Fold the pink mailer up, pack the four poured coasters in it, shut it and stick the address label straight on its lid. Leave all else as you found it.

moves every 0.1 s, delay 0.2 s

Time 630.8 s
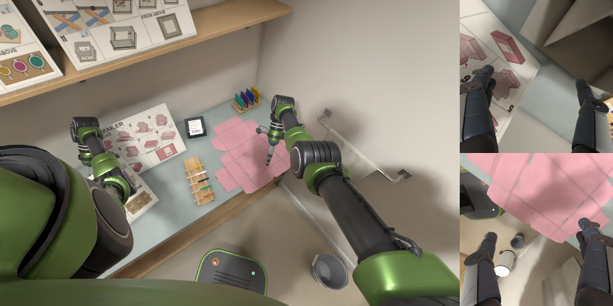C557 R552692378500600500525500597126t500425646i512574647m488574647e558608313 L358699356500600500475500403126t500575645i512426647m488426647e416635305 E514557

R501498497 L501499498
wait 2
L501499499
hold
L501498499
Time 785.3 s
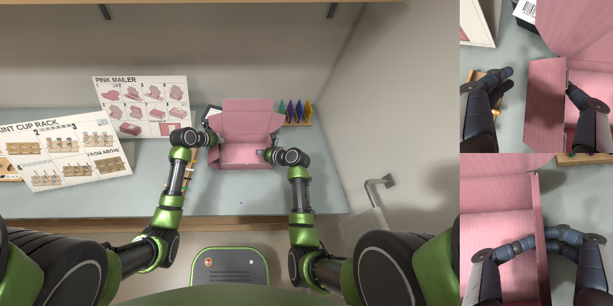C558 R549695377505574567600493501004t500493626i512513629m488513627e559657253 L481681379501584554600498501072t500545646i512456647m488455647e451655266 E500558

R500502500t500512492i500484492m500494498 Lt500501500
hold
Rt500513491i500483491m500494497
hold
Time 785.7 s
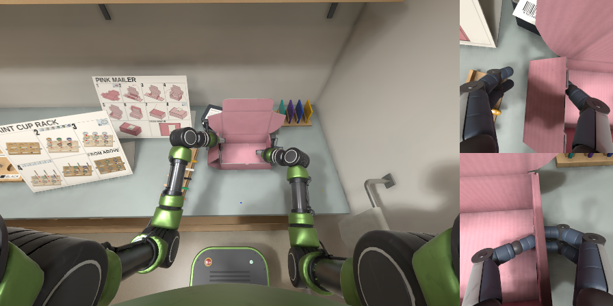C558 R549695377505574567600492501003t500492626i512513629m488513628e559657253 L481681379501584554600498501073t500545646i512456647m488455647e451655266 E500558

hold
R500503500500499501500t500512492i500484492
R500504500500499502500t500510494i500486493m500496498
R500506500t500508495i500487494m500498499
R500508500t500507497i500488495m500499500
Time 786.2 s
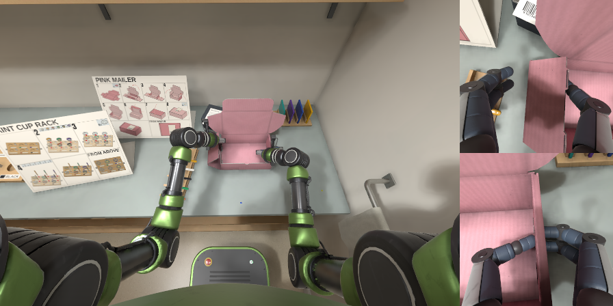C558 R549695377505574567600493501003t500492626i512513629m488513627e559657253 L481681379501584554600498501073t500546645i512456647m488455647e451655266 E500558

R500510500i500489496 Lt500499500
R500512500t500506498m500499500
R500514500
R500516500t500506497i500491498
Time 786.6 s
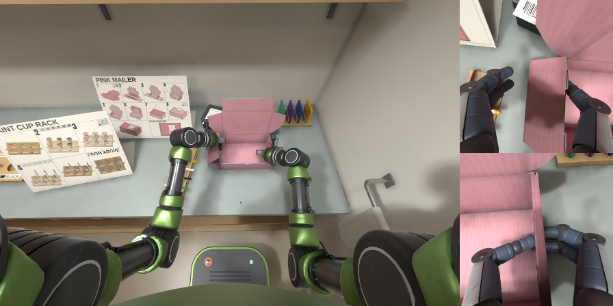C558 R549696377504573568600494501004t500492626i512513629m488514628e559657254 L481681379500584554600499501073t500545645i512456647m488455647e451655267 E500558

Rm500499500
hold
Rt500505498
hold
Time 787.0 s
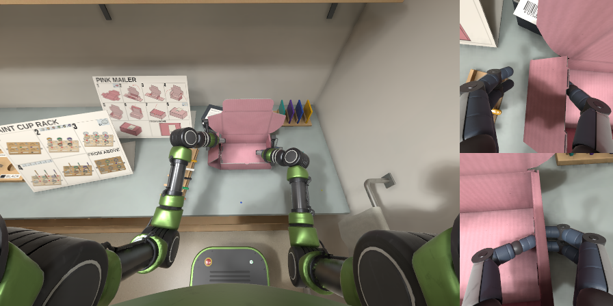C558 R549696377504574567600493501004t500493626i512514630m488514628e559657255 L481681379500584554600499502072t500545645i512456647m488455647e451655267 E500558

Lt500501501
hold
hold
hold
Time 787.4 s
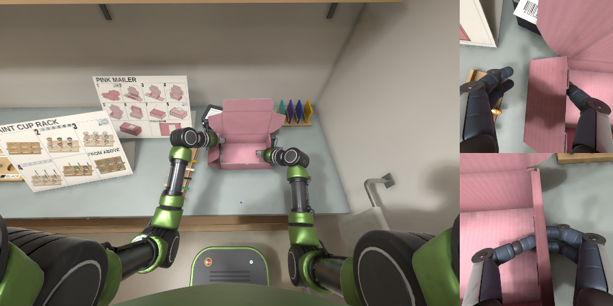C558 R549697377505575567600493501004t500493626i512514630m488514628e559657255 L481681379500584554600499501073t500546646i512456647m488455647e451655267 E500558

hold
hold
Lt500499500
Rt500504499i500491497m500499500
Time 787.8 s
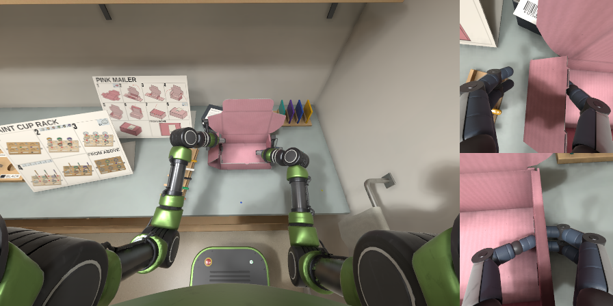C558 R549697377505575566600493501004t500493626i512514630m488514628e559657255 L481681379500584554600499501073t500546646i512456647m488455647e451655267 E500558

R501513500
R501514500
R501515500i500492497m500499500
Rt500503499m500499500
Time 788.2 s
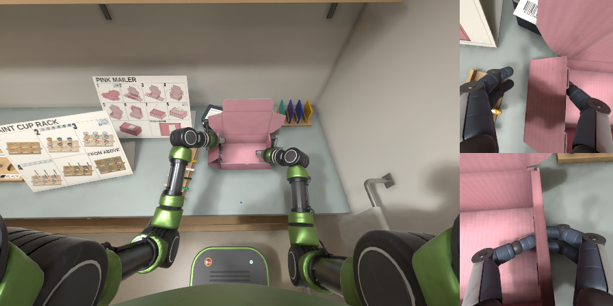C558 R549697377505575566600493501004t500493626i512514630m488514628e559657255 L481681379500584554600499501073t500545645i512456647m488455647e451655267 E500558

R501515500m500500501 L501504501
Rm500500499
hold
hold
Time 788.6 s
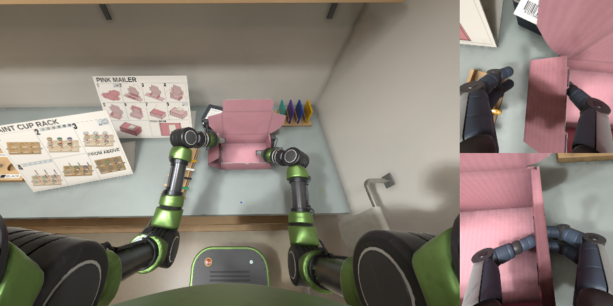C558 R550697377505575566600493501005t500493626i512514630m488515629e559657255 L481681379500584554600499501073t500545645i512456647m488455647e451655267 E500558

Rt500502500i500495499m500500501
Rt500501500i500499500m500500501
Rt500499500i500501500m500501501
Rt500497500i500502500m500503500
Rt500496500i500503500m500504500
R502511501t500495500i500503500m500504500 Lt500501500
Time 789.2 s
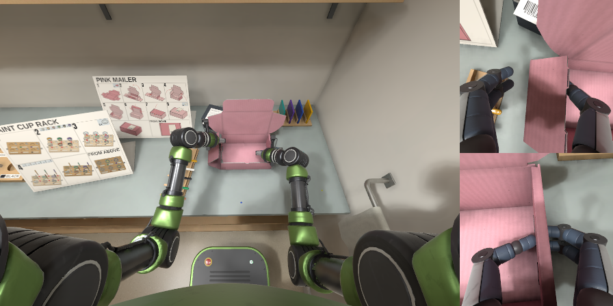C558 R549698377506576565600493500007t500492627i512516631m488516629e559657255 L481681379500584554600499501073t500545645i512456647m488455647e452655267 E500558

Rt500497500i500501499
R501506499503498502500m500502500
hold
Ri500499499 Lt500499501
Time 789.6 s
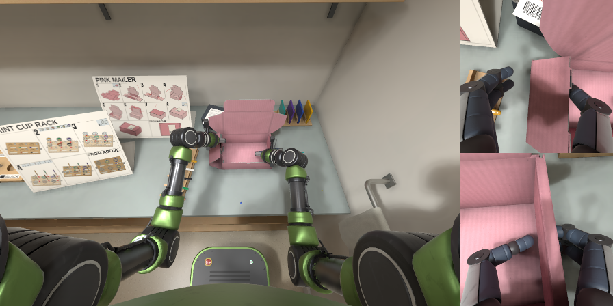C558 R549699377506575565600492500016t500487627i512521631m488520628e559657254 L481681379500585553600499501074t500546645i512456647m488455647e451655266 E500558

Rm500502501
hold
R501507498i500498499m500501501
hold
R501508498 Lt500498500
Ri500497499
Rm500501502
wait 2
R501504498
R501500498503498501500i500497498
R501496499
R501492499i500496498
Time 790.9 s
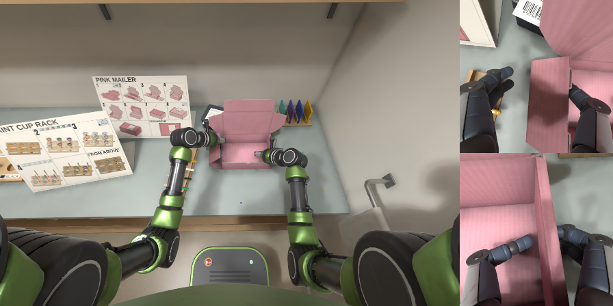C558 R549699377506575565600492500016t500487627i512520631m488521629e559657254 L481681379500585553600499501073t500546645i512456647m488455647e451655266 E500558

R501489499
R501488498m500499500
R501490498m500497499
Ri500495498m500496499
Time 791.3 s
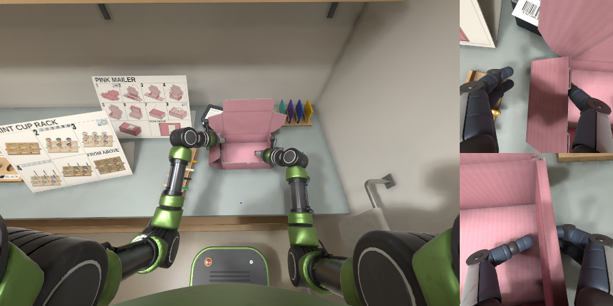C558 R549696376506574567600492500017t500487627i512521631m488522630e559657253 L481681378501585553600499501073t500546645i512456647m488455647e451655266 E500558

Rm500496498 Lt500498501
Ri500494498m500495498
Rm500495498
Ri500493498m500494498
Ri500493497m500494497
Rm500494497 L500504500
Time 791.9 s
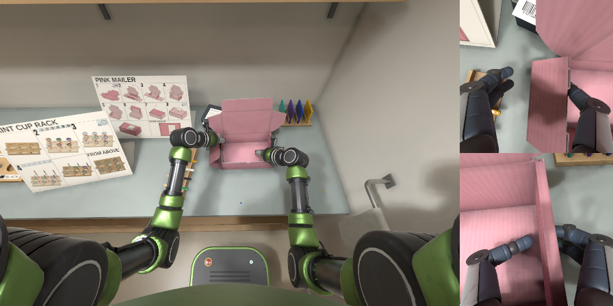C558 R549696376507574567600491499016t500487627i512521631m488521630e559657253 L481681378501585553600499501073t500546646i512456647m488455647e451655266 E500558

Rm500493497 L502504500
Ri500493497 L503503500t500498500
L503503500
Rm500493497 L503503500
Ri500493496m500492496 L503503500
L503503500t500501500
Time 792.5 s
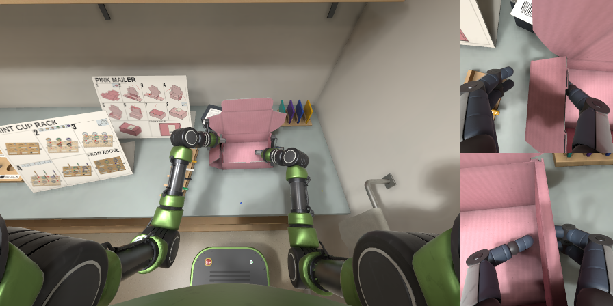C558 R549696376507574567600491499016t500487627i512520631m488520630e559657253 L482681378500585553600499501071t500543645i512456647m488455647e451655266 E500558

Ri500492496 Lt500502500
Rm500492496
Rm500491495 Lt500502501
Lt500502501
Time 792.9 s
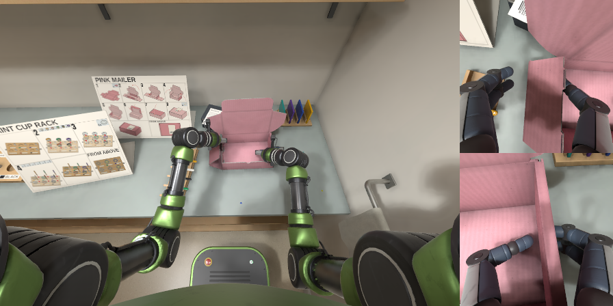C558 R550696376507574567600491499016t500487627i512520631m488520630e559657253 L483681379500585553600499501071t500544645i512456647m488455647e451655266 E500558

hold
Rm500491495 L499503500
hold
Ri500492496m500490495
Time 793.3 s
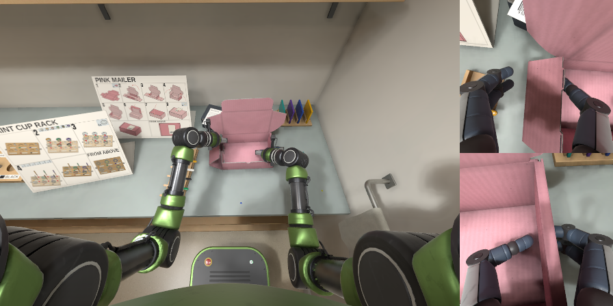C558 R550696376507574567600491499016t500487627i512520631m488520630e559657253 L483681379500585553600499501073t500546646i512456647m488455647e451655266 E500558

R499500499
R499502499m500490494
R499503498
R499503498m500490494
hold
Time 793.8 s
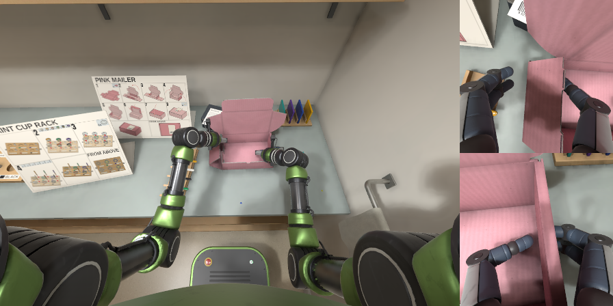C558 R550696376507574567600491499015t500487627i512520631m488519629e559657253 L483681379500585553600499501073t500546646i512456647m488455647e451655266 E500558

hold
R498499499
Lt500499500
hold
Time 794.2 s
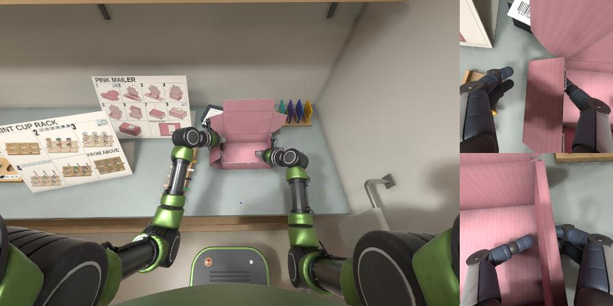C558 R550698376507574567600491500015t500487627i512520630m488519629e559657253 L483681379500585553600499501073t500546646i512456647m488455647e451655266 E500558

Rm500490494
hold
Rt500494501i500495496m500493495
Rt500484502i500504497m500503497
Rt500479506i500512503m500510505
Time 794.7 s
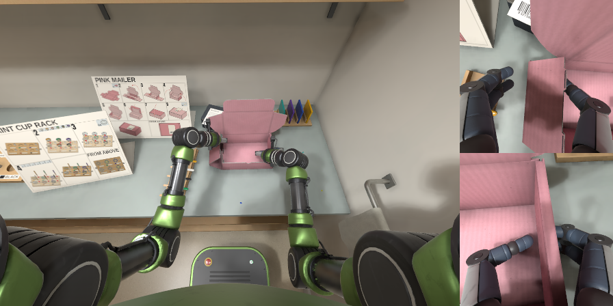C558 R549698376506574567600491500015t500487627i512519630m488519629e559657253 L483681379500585553600499501073t500545645i512456647m488455647e451655266 E500558

Rt500483505i500514504m500513506
Ri500513505m500514507
Ri500506502
Rm500504499
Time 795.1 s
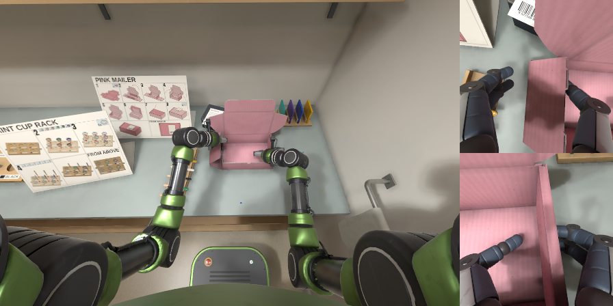C558 R549697376505574567600492501045t500467632i512531633m488529634e559657253 L483681379500585553600499501073t500545645i512456647m488455647e451655266 E500558

Rt500499500
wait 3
Lt500501500
R500498499
R501488497
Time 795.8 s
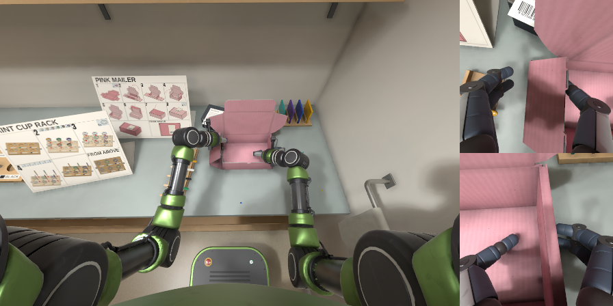C558 R549697376504574567600493502053t500465633i512535634m488535633e559657253 L483681379500585553600499501073t500545645i512456647m488455647e451655266 E500558

R502475494
R503464491
R504458490498500501500
R504455491493500503500 Lt500499501
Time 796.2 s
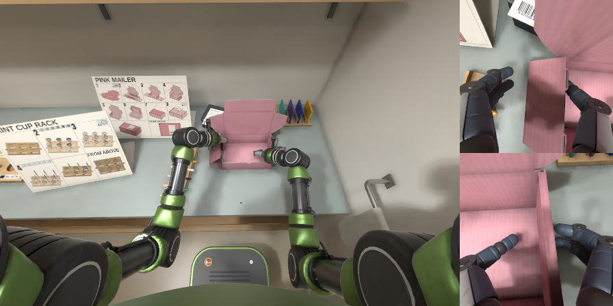C558 R550692375504574567600493502053t500465633i512535634m488535633e559657252 L483681379500585553600499501073t500546645i512456647m488455647e451655266 E500558

R505453492487500506500
R505453493480499509500
R506454494476499511500
R505466495480499509500
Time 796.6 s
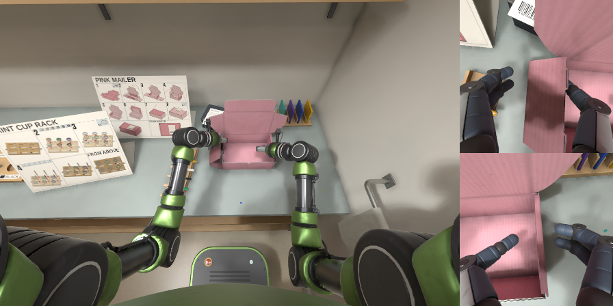C558 R551680373501579562600497502053t500465633i512535634m488535633e560657257 L483681379500585553600499501073t500546646i512456647m488455647e451655267 E500558

R503479497487499506500
hold
hold
hold
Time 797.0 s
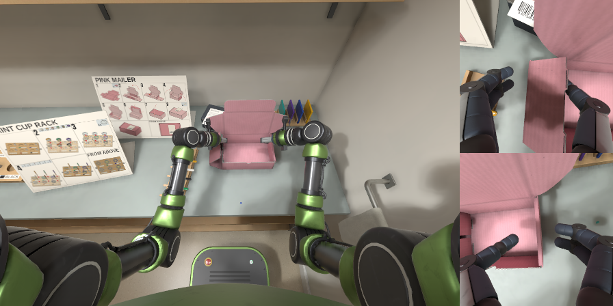C558 R552670371493589545600507503053t500465633i512535634m488535633e562655268 L483681379500585553600499501073t500545646i512456647m488455647e451655266 E500558

hold
hold
Rt500495504i500504503m500504504
Rt500483511i500516510m500516511
Rt500470513i500525513m500525513
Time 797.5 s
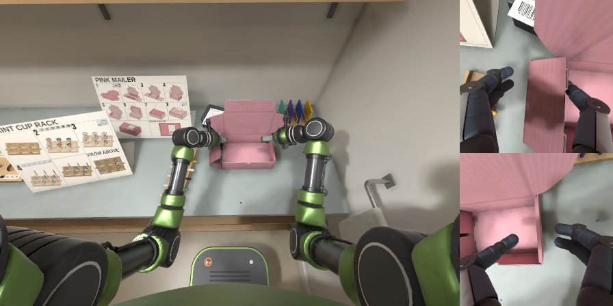C558 R552669371492589544600507503053t500465633i512535634m488535634e562654268 L483681379500585553600499501073t500545646i512456647m488455647e451655266 E500558

Rt500469510i500530510m500530510
Rt500476503i500525503m500525503 Lt500500499
Ri500515500m500515500
hold
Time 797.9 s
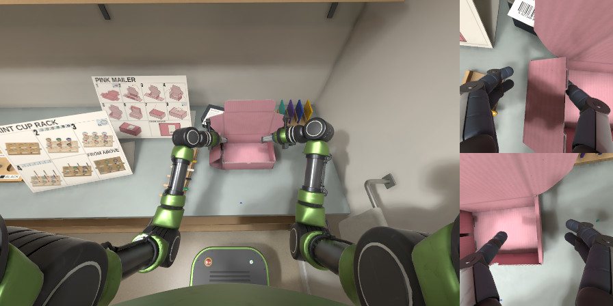C558 R552669371492589544600507503113t500433647i512564647m488564647e562654268 L483681379500585553600499501073t500545646i512456647m488455647e451655266 E500558

hold
R500499499t500503500i500496500m500496500 Lt500500501
Rt500505500i500495500m500495500
Ri500495500m500495500
Rt500504500i500496500m500495500
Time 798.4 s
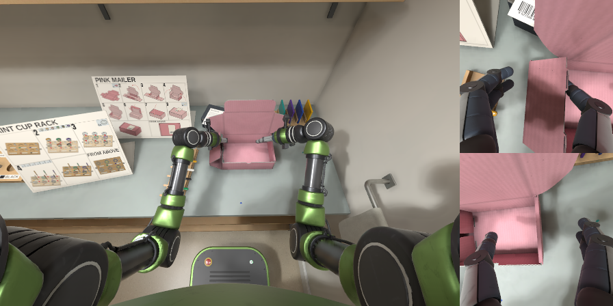C558 R552669371492589544600507503125t500428646i512570647m488570647e562654268 L483681379500585553600499501073t500545645i512456647m488455647e451655266 E500558

Rt500504500i500496500m500495500
Rt500504500i500496500m500495500 Lt500500501
Rt500504500i500496500m500496500
Rt500504500i500496500m500496500
Rt500504500i500496500m500496500
Rt500504500i500496500m500496500
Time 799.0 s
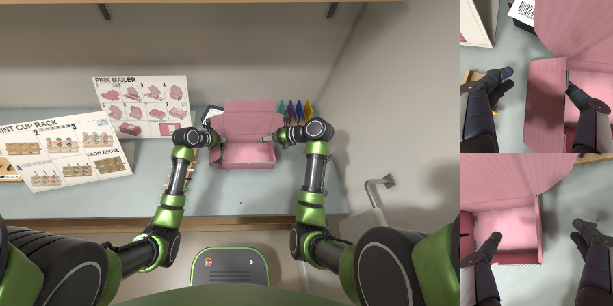C558 R552669371492589544600507503106t500438646i512561647m488560647e562654268 L483681379500585553600499501073t500546646i512456647m488455647e451655266 E500558

Rt500503500i500496500m500496500
Rt500503500i500496500m500496500
Rt500503500i500496500m500496500
Rt500503500i500496500m500496500
Rt500503500i500496500m500495500
Rt500503500i500496500m500495500
Rt500503500i500496500m500495500
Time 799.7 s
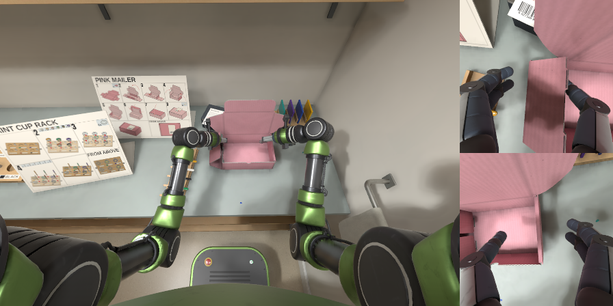C558 R552669371492589544600507503095t500442646i512555647m488554647e562654268 L483681379500585553600499501073t500546646i512456647m488455647e451655266 E500558

Rt500504500i500496500m500495500
Ri500496500m500495500 Lt500499500
Rt500504500i500496500m500495500
Rt500504500i500496500m500495500
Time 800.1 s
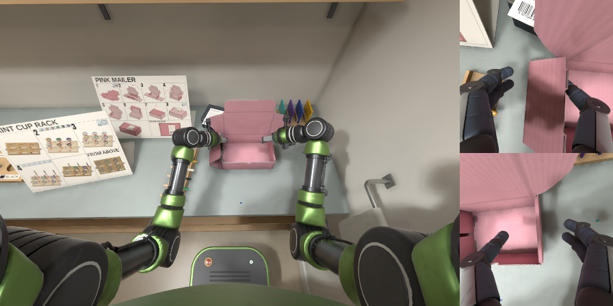C558 R552669371492589544600507503086t500446646i512551647m488548647e562654268 L483681379500585553600499501073t500545646i512456647m488455647e451655266 E500558

Ri500496500m500495500
Rt500504500i500495500m500495500
Rt500504500i500495500m500495500 Lt500501500
Ri500495500m500495500
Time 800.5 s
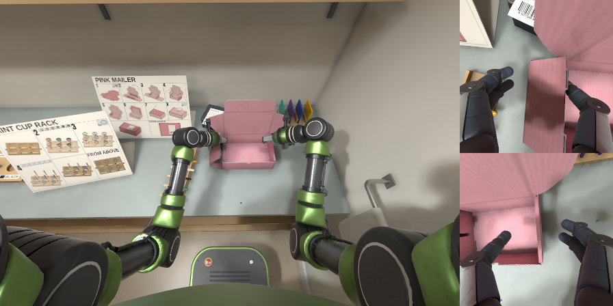C558 R552669371492589544600507503077t500450646i512546647m488543647e562654268 L483681379500585553600499501072t500545646i512456647m488455647e451655266 E500558

Rt500504500i500495500m500495500
Rt500504500i500495500m500495500
Rt500504500i500495500m500495500
Rt500504500i500495500m500495500
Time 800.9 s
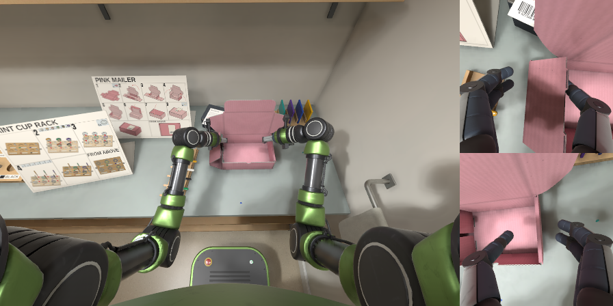C558 R552669371492589544600507503067t500455646i512541647m488537647e562654268 L483681379500585553600499501073t500546645i512456647m488455647e451655266 E500558

Rt500504500i500495500m500495500
Rt500504500i500495500m500495500
Rt500505500i500495500m500495500
Rt500505500i500495500m500495500
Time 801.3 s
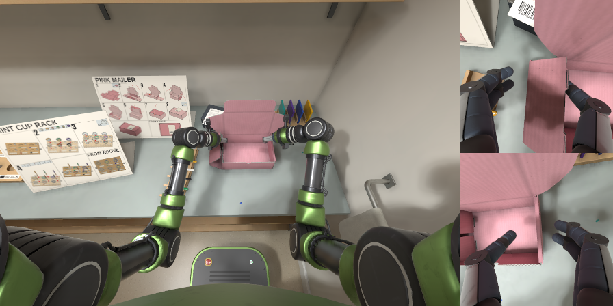C558 R552669371492589544600507503056t500460646i512535647m488531647e562654268 L483681379500585553600499501073t500546645i512456647m488455647e451655266 E500558

Rt500505500i500495500m500495500
Rt500505500i500495500m500495500
Rt500505500i500494500m500495500
Rt500506500i500494500m500495500
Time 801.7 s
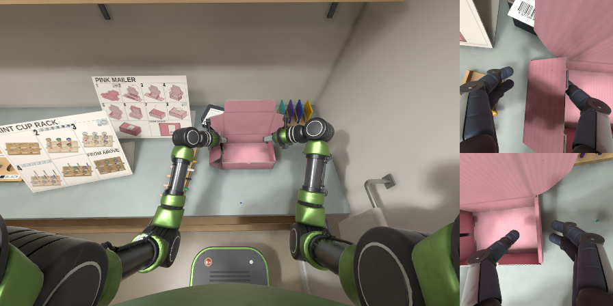C558 R552669371492589544600507503046t500465646i512530647m488527647e562654268 L483681379500585553600499501073t500546645i512456647m488455647e451655266 E500558

Rt500506500i500494500m500495500
Rt500506500i500494500m500495500
Rt500506500i500494500m500495500
Rt500506500i500494500m500495500
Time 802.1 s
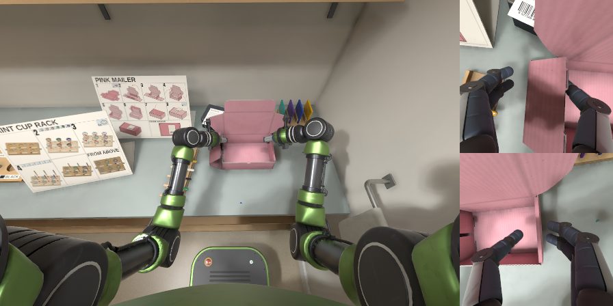C558 R552669371492589544600507503034t500471646i512523647m488521647e562654268 L483681379500585553600499501073t500546645i512456647m488455647e451655266 E500558

Rt500506500i500494500m500495500
Rt500506500i500494500m500495500
Rt500506500i500494500m500495500
Rt500506500i500494500m500495500
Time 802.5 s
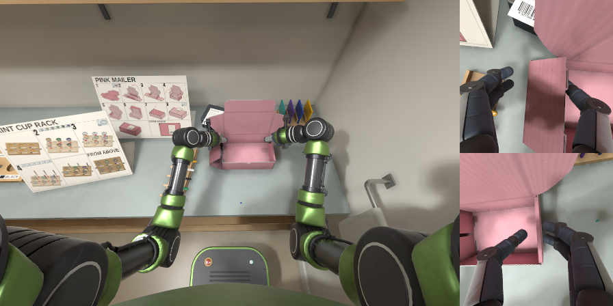C558 R552669371492589544600507503021t500478646i512516647m488516647e562654268 L483681379500585553600499501073t500546645i512456647m488455647e451655266 E500558

Rt500506500i500494500m500495500
Rt500506500i500494500m500494500
Rt500506500i500494500m500494500
Rt500506500i500494500m500494500
